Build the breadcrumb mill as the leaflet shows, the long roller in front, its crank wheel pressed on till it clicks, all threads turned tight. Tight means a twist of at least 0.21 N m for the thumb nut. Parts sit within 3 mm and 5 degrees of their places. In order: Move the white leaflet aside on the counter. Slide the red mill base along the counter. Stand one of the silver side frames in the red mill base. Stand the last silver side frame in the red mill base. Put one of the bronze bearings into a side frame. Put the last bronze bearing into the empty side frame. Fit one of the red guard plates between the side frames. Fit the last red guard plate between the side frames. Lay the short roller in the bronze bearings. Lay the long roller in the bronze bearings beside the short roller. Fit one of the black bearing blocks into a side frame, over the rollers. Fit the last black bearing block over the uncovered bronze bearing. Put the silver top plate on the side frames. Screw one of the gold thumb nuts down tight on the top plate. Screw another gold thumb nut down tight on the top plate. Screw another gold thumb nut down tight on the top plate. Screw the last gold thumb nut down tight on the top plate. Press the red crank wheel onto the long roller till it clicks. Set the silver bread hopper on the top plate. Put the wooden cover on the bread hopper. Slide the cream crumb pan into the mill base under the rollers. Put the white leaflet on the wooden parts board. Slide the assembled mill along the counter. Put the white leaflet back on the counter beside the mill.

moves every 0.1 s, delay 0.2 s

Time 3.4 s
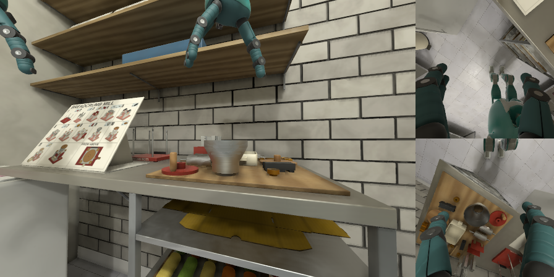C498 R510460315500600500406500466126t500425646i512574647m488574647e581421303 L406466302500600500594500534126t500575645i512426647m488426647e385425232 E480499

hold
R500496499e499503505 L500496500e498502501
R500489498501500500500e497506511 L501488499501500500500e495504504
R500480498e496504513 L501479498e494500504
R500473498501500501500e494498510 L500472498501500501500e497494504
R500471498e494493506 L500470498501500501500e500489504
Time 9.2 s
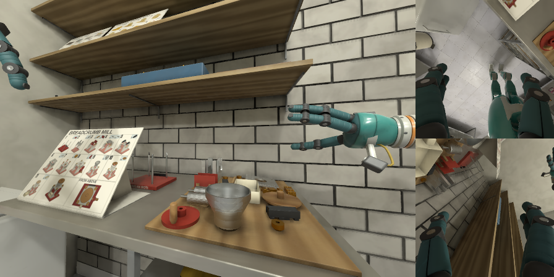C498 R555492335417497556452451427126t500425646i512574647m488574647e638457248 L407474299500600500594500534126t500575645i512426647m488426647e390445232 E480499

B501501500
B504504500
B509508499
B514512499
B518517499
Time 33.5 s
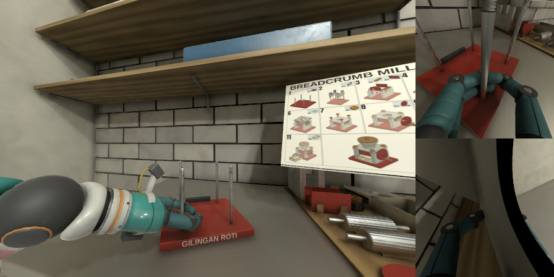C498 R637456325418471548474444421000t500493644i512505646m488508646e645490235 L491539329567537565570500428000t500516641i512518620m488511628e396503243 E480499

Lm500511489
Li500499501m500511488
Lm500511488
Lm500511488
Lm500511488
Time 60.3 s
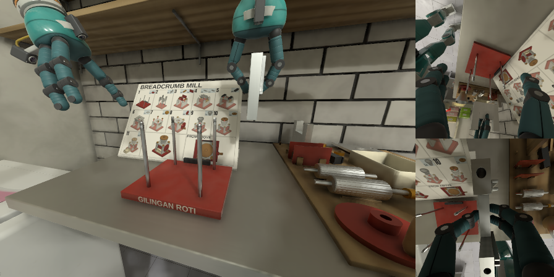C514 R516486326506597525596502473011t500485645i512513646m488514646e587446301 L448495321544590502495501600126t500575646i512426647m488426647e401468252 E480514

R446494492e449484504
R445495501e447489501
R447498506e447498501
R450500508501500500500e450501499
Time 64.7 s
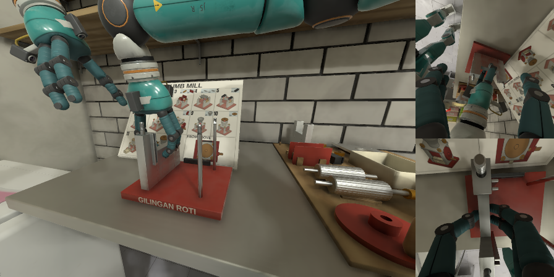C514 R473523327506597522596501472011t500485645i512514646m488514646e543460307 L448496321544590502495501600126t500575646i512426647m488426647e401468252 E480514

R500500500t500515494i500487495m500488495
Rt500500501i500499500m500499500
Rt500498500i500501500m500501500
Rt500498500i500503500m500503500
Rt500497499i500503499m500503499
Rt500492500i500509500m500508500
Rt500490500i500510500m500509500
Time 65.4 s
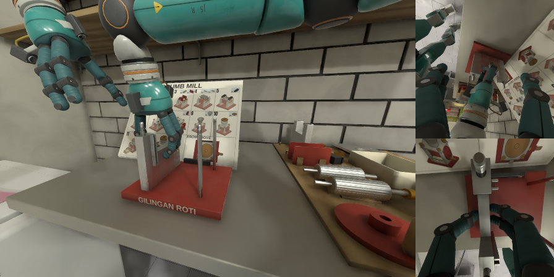C514 R472523327506597522596501472017t500482645i512516647m488516646e543460307 L448496321544590502495501600126t500575646i512426647m488426647e401469253 E480514

Rt500493500i500508500
hold
hold
hold
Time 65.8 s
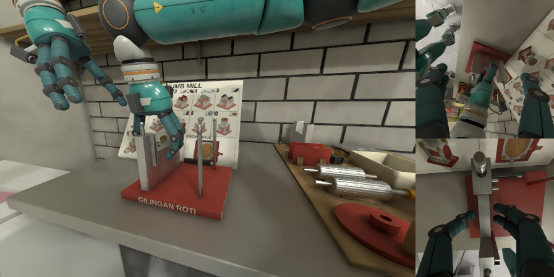C514 R473523327506597522596501472036t500473645i512526646m488525646e543460307 L448496321544590502495501600126t500575646i512426647m488426647e401468253 E480514

R500500500m500501500
R500495500
R501485500
R508476498499504501500
R521472495498512501500
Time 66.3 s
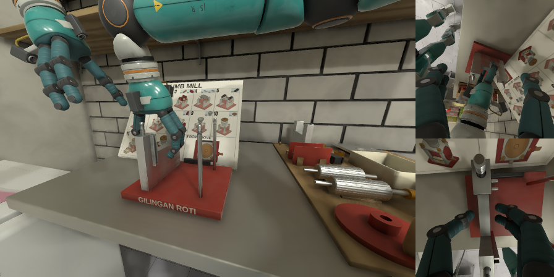C514 R473519327506597522596501472036t500473645i512526646m488526646e543459307 L448496321544590502495501600126t500575646i512426647m488426647e401468252 E480514

R536474492497520501500
R548478490496527502500
R554482489495532503500
R555485490495534503500
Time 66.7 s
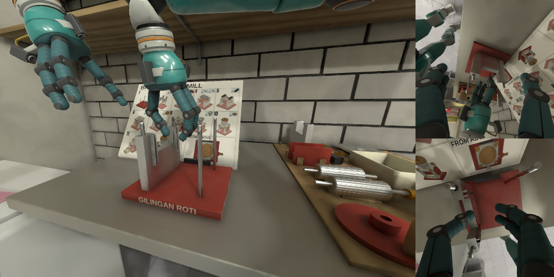C514 R490509323509599515582502443036t500473645i512526646m488526646e556453307 L448496321544590502495501600126t500575646i512426647m488426647e401468252 E480514

R553488495495535503500e550490494
R550491502496535504500
R548493508497535504500
R546495513497535504500
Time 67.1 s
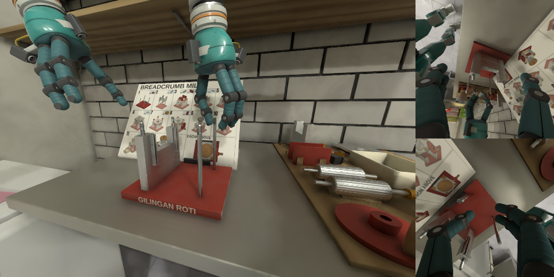C514 R512504322507600504543501410036t500473645i512526646m488526646e578449305 L448496321544590502495501600126t500575646i512426647m488426647e401468253 E480514

R544496517498535505500
R541497520499534505500
R539498522500534505500
R538499524500534505500
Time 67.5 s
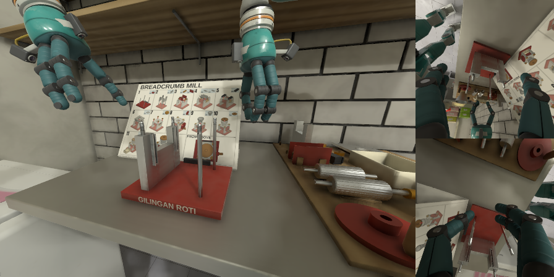C514 R530502330500600499493499400036t500473645i512526646m488526646e595449299 L448496321544590502495501600126t500575646i512426647m488426647e401468253 E480514

R538500525501535504500
R536501527502535504500
R535501528503534504500
R535501529503534504500
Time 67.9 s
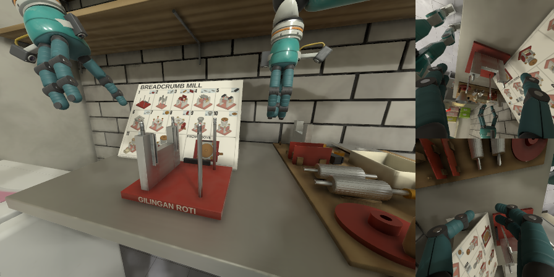C514 R546502341493600503444498417036t500473645i512526646m488526646e606450293 L448496321544590502495501600126t500575646i512426647m488426647e401468253 E480514

R535502530504534503500e511498491
R535503532504535502500
R535502533505534502500
R537502535505534501500
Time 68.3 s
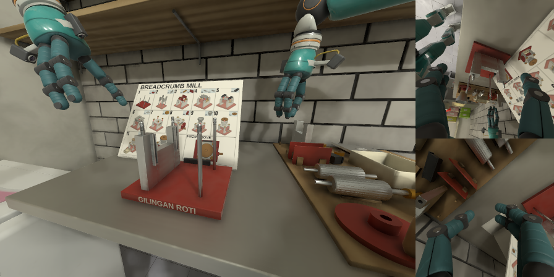C514 R559503353491599510414497449036t500473645i512526646m488526646e611450289 L448496321544590502495501600126t500575646i512426647m488426647e401468253 E480514

R539502536505534500500
R539503538505533500500
R537502536505529499500
R532502531504523499500
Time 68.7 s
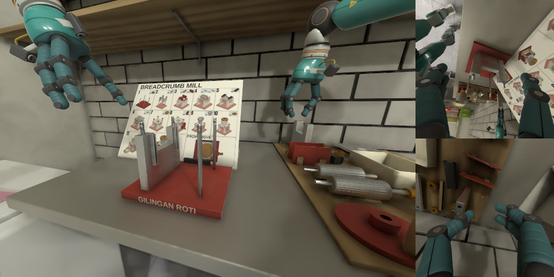C514 R579504370498598520400497503036t500473645i512526646m488526646e611452290 L448495321544590502495501600126t500575646i512426647m488426647e401468253 E480514

R525501524503516499500
R517502517502511499500
R510501510501506499500
hold
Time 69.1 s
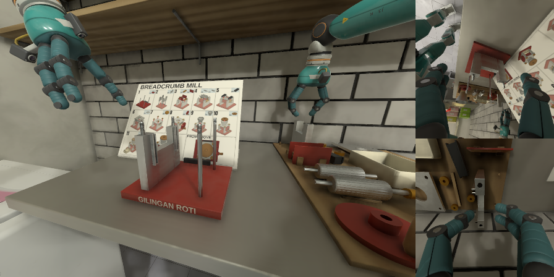C514 R588504380503597523403497525036t500473645i512526646m488526646e606454294 L448495321544590502495501600126t500575646i512426647m488426647e401468253 E480514

hold
hold
hold
hold
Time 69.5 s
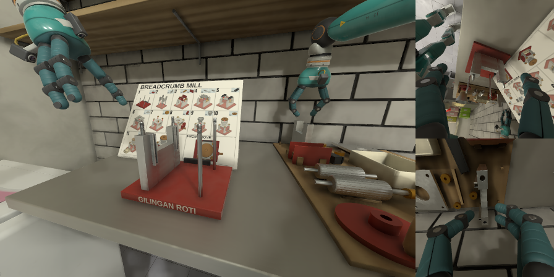C514 R589504380504597523403498526036t500473645i512526646m488526646e605454295 L448495321544590502495501600126t500575646i512426647m488426647e401468253 E480514

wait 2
R500510501501501500500
R501521502501501499500
R502530502501500499500
R501532501
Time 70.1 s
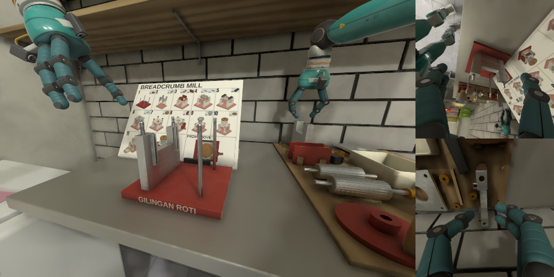C514 R589509381505597524404498527036t500473645i512526646m488526646e606455295 L448495321544590502495501600126t500575646i512426647m488426647e401468253 E480514

R501531500
R500527500
R500521500e500505500
R500515500e499502500
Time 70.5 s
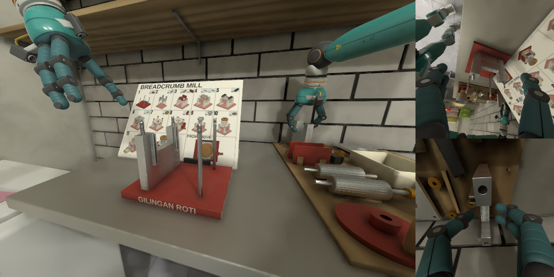C514 R590523381505597525404498526036t500473645i512526646m488526646e607460295 L448495321544590502495501600126t500575646i512426647m488426647e401468253 E480514

R499507500
hold
hold
R501500500
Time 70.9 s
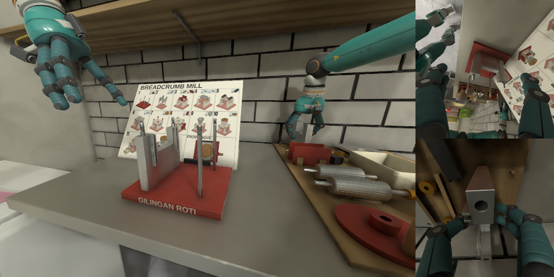C514 R589526381505597525404498526036t500473645i512526646m488526646e606461295 L448496321544590502495501600126t500575646i512426647m488426647e401469252 E480514

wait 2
Rt500505500i500495500m500496500
hold
Rm500496500
Rt500504500i500495500m500496500
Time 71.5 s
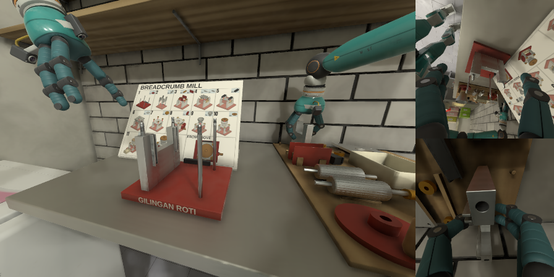C514 R590526381505597525404498526030t500476645i512523646m488524646e606461295 L448496321544590502495501600126t500575646i512426647m488426647e401468252 E480514

Rt500504500i500495500m500496500
Rt500504500m500496500
Rt500504500i500495500m500496500
Rt500504500i500495500m500496500
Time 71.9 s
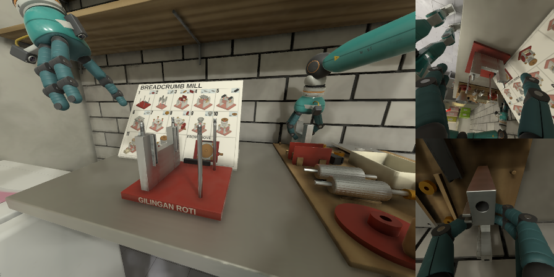C514 R590526381505597525404498526021t500481645i512518646m488519646e606461295 L448496321544590502495501600126t500575646i512426647m488426647e401468252 E480514

Rt500504500m500496500
Rt500499500i500501500m500496500
Rt500499500i500501500m500495500
Rt500511495i500490496m500493497
Rt500523490i500481493m500484493
Rt500531483i500475489m500477489
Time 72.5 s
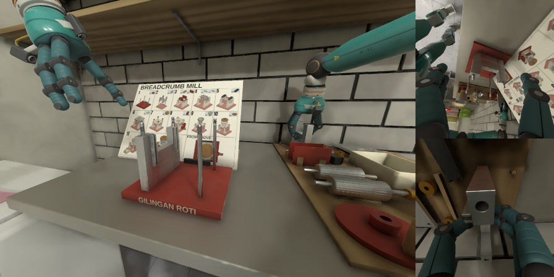C514 R589526381505597525404498526015t500483645i512515646m488515647e606461295 L448496321544590502495501600126t500575646i512426647m488426647e401468252 E480514

R500495500
R500485500i500476489m500477489
R498473498
R494464493501498500500
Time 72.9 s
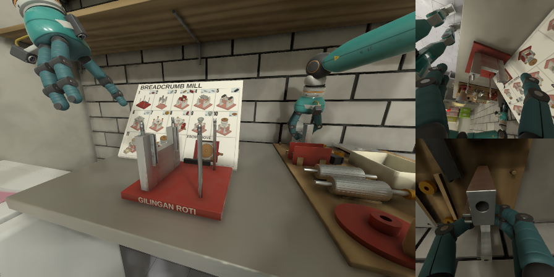C514 R590524381505597524404498526012t500485645i512514646m488514646e606460295 L448496321544590502495501600126t500575646i512426647m488426647e401468252 E480514

R488463483500491500500
R482464472500480500500
R477472465500473500500
R475480462500470500500
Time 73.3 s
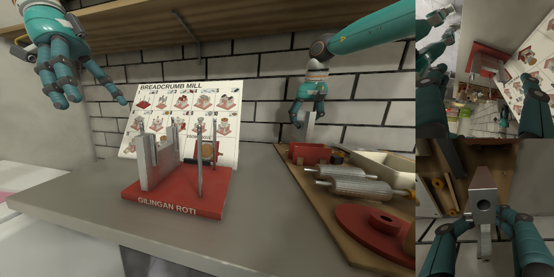C514 R586511376503597526401498517011t500485645i512514646m488514646e611454290 L448496321544590502495501600126t500575646i512426647m488426647e401468252 E480514

R475487463499469500500
R476490465499468500500
R477493466500468500500
R479494468500469500500
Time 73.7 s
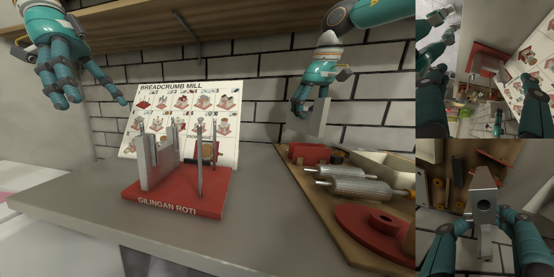C514 R574503359491596525406500467011t500486645i512514646m488514646e619450282 L448496321544590502495501600126t500575646i512426647m488426647e401468252 E480514

R479495469499469501500
R479495470499469501500
R479494471499469500500
R478494472500469500500
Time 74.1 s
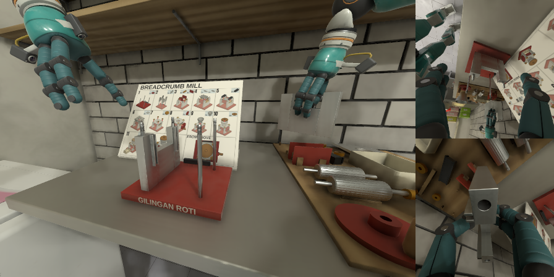C514 R565501345481596519430501429011t500486645i512514646m488514646e623449277 L448496321544590502495501600126t500575646i512426647m488426647e401468252 E480514

R478494473500469500500
R478493474500469500500e498497502
R476493476499469500500e494496506
R475493477499469500500e492498509
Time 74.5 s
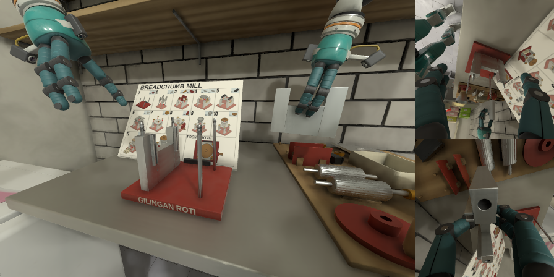C514 R555499333476597510469502405011t500486645i512514646m488514646e623449277 L448496321544590502495501600126t500575646i512426647m488426647e401468252 E480514

R473491478500469500500e489498512
R473491480500469500500e486499515
R470491482500469500500e483500518
R469490484500469500500e477498521
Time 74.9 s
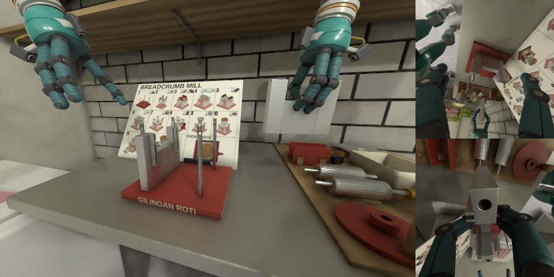C514 R544496323475597498515502401011t500486645i512514646m488514646e618448282 L448496321544590502495501600126t500575646i512426647m488426647e401468253 E480514

R466489487500469500500
R464488491500469500500
R461487496500469500500
R459486501500470500500t500528485i500475488
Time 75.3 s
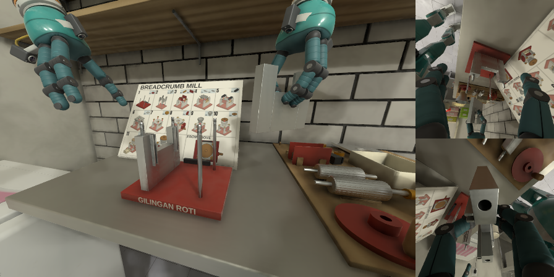C514 R531493318478597489553503415011t500486644i512514646m488514646e607448292 L448496321544590502495501600126t500575646i512426647m488426647e401468252 E480514

R457485504500470499500
R456484506500470499500
R457486506500474500500
R462491505500479500500
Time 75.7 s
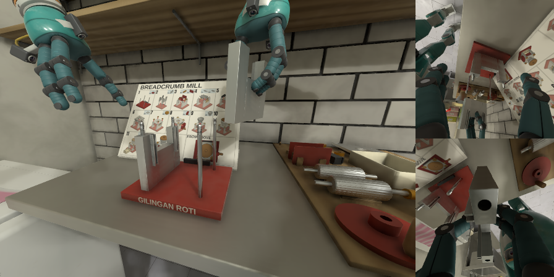C514 R514487318486597481585502448011t500486645i512514646m488514646e585447302 L448496321544590502495501600126t500575646i512426647m488426647e401468252 E480514

R473499504500486500500e468498505
R486506502
R495508501501498501500
hold
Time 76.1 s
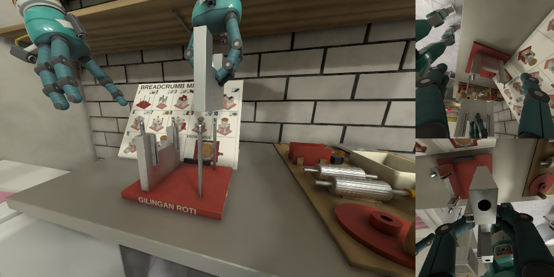C514 R499486320492597478596501473011t500486645i512514646m488514646e570447306 L448496321544590502495501600126t500575646i512426647m488426647e401468252 E480514

hold
R500498500500501500500
hold
R500499500
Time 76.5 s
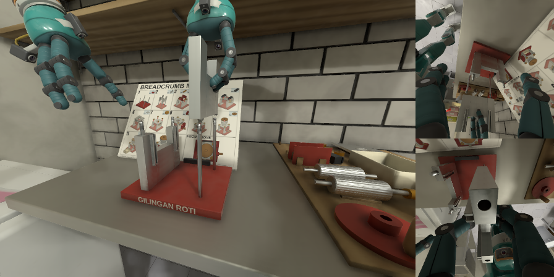C514 R499487320492597478596502473011t500486645i512514646m488514646e570448306 L448496321544590502495501600126t500575646i512426647m488426647e401468252 E480514

hold
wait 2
R501499500500500499500
R502500499500500498500
R502501499
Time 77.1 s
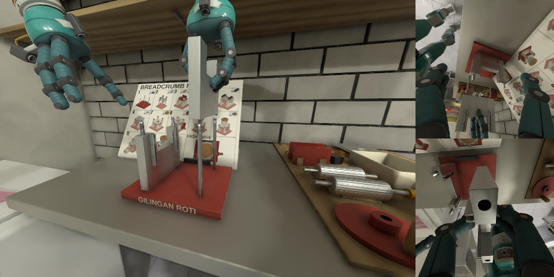C514 R499488320492597478596502473011t500486645i512514646m488514646e570448306 L448496321544590502495501600126t500575646i512426647m488426647e401468252 E480514

R501500499500500499500
R501501500
R500502500
R500504500
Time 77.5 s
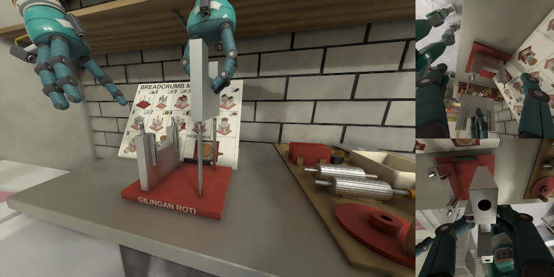C514 R500488320494597478596500473011t500486645i512514646m488514646e570448306 L448496321544590502495501600126t500575646i512426647m488426647e401468252 E480514

R500503500
R500503500
R500503500
R500503500
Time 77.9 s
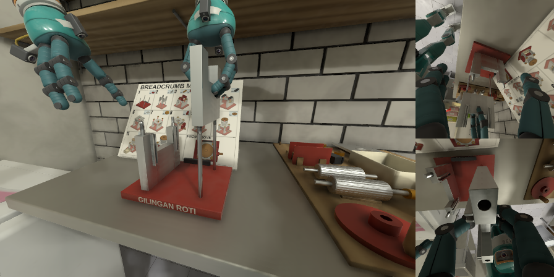C514 R500490320494597478596500473011t500486645i512514646m488514646e571449306 L448496321544590502495501600126t500575646i512426647m488426647e401468252 E480514

hold
hold
hold
R501509499
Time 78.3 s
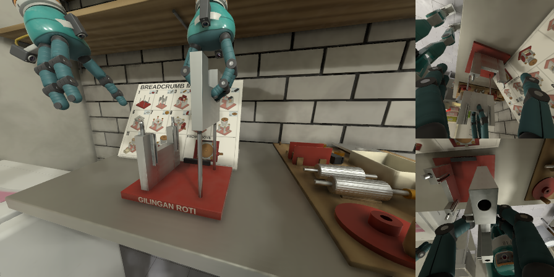C514 R500492320494597478596500473011t500486645i512514646m488514646e571449306 L448496321544590502495501600126t500575646i512426647m488426647e401468252 E480514

R501520499
R500528500
R500529500
R500531499t500527485i500475487
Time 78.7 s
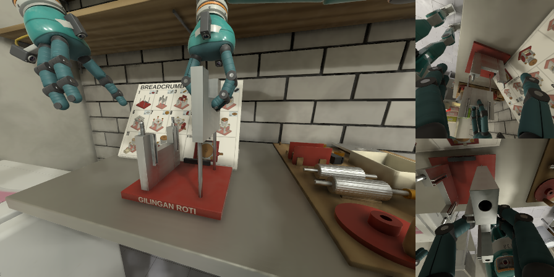C514 R500500320494597478596500473011t500486645i512514646m488514646e572453307 L448496321544590502495501600126t500575646i512426647m488426647e401468252 E480514

R501531500
R501530500
R501529500
R500525499
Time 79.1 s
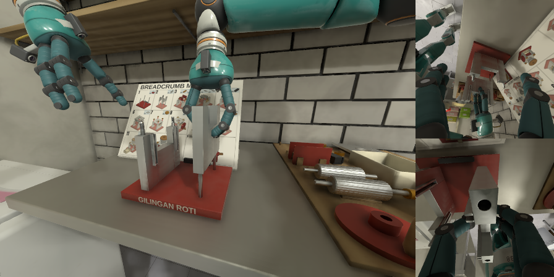C514 R500513320494597478596500473011t500485645i512514646m488514646e573460308 L448496321544590502495501600126t500575646i512426647m488426647e401468252 E480514

R501520499
R501512500
R501506500
R501502500
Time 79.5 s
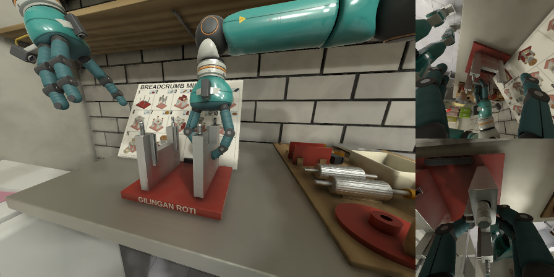C514 R500523320494597478596500473011t500485645i512514646m488514646e573464309 L448496321544590502495501600126t500575646i512426647m488426647e401468252 E480514

hold
hold
R500499500
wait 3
R500500500t500524488i500478489m500481491
Rt500510496i500490496m500492497
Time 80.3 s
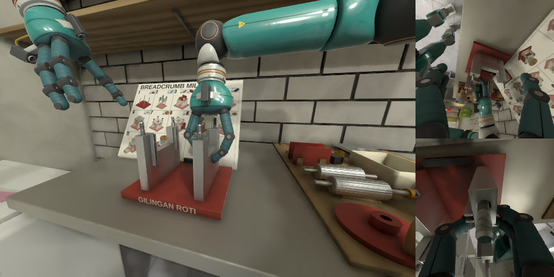C514 R500523320494597478596500472013t500484645i512515646m488515646e573465309 L448496321544590502495501600126t500575646i512426647m488426647e401468253 E480514

R500500499t500499500i500501500m500501500
Rt500498500i500502500m500502500
Rt500497500i500503500m500503500
Rt500497500i500503500m500504500
Rt500490500i500509500m500509500
Rt500492500
Ri500507500
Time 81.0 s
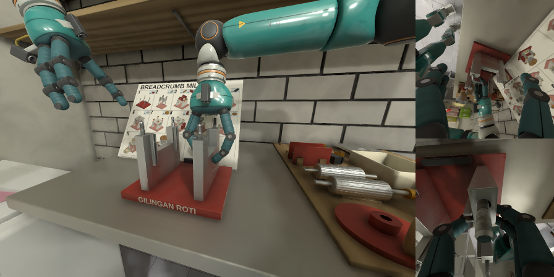C514 R500523320494597478596500473020t500481645i512518647m488518646e573465309 L448496321544590502495501600126t500575646i512426647m488426647e401468253 E480514

Rm500503500
hold
hold
hold
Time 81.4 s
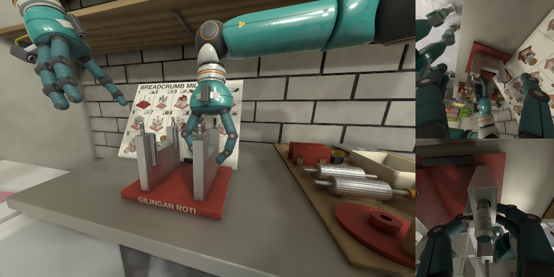C514 R500523320494597478596500473035t500474645i512526647m488526646e573465309 L448496321544590502495501600126t500575646i512426647m488426647e401468253 E480514

R501492500
R503482500
R516477497501503500500t500499500
R534481493501507500500
R549489490501510500500
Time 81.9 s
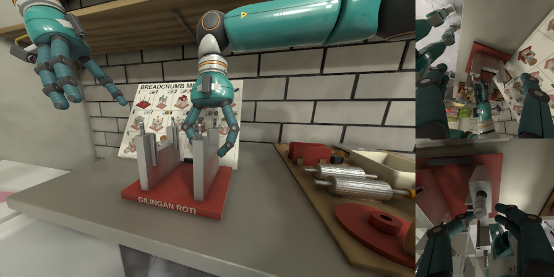C514 R504516319494598480595500470035t500473645i512526647m488526646e576462308 L448496321544590502495501600126t500575646i512426647m488426647e401468252 E480514

R558497488501513500500
R562501489501515499500
R563502493501517499500
R563502498501518499500
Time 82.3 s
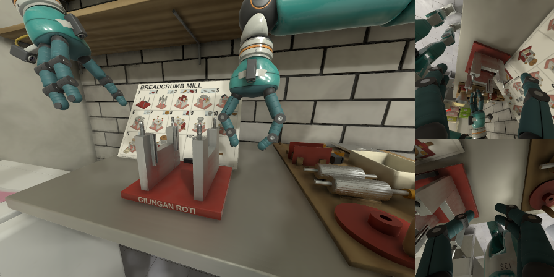C514 R526515315490598483589501454036t500473645i512526647m488526646e601458299 L448496321544590502495501600126t500575646i512426647m488426647e401468252 E480514

R563502502501518499500
R563503505501519498500
R562503508501520498500
R561503510502520498500
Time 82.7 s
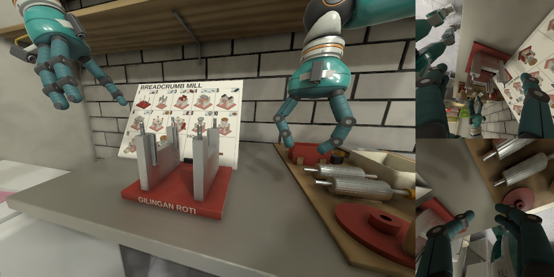C514 R556516316488599489570501429036t500473645i512526647m488526646e621454281 L448496321544590502495501600126t500575646i512426647m488426647e401468253 E480514

R561502512502520498500
R561503514501520498500
R561503515501521497500
R560503516501520497500
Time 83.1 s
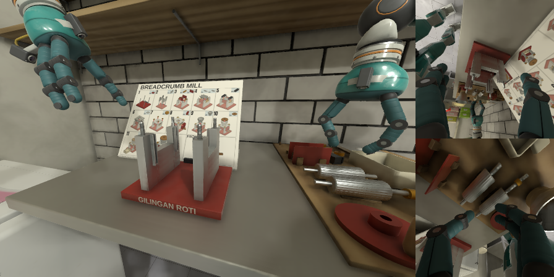C514 R580517321487599494549501413036t500473645i512526647m488526646e631450265 L448496321544590502495501600126t500575646i512426647m488426647e401468253 E480514

R560503516501519497500
R560503517501519497500
R560503518501518497500
R560503517501517497500
